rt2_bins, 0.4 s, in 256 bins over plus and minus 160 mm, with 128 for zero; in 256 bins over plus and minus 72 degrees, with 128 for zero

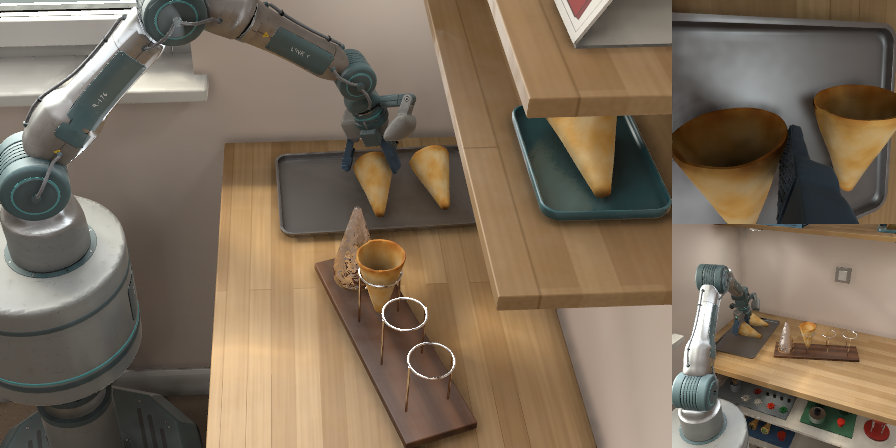R 725 5 55, 35 0 -94, 79 -53 30, 86. Base. Camera 149 -1480 1291, 22 72 -66, 96 -29 0

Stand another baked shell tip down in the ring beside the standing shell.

0 128 128 128 128 128 128 19 128 128 128
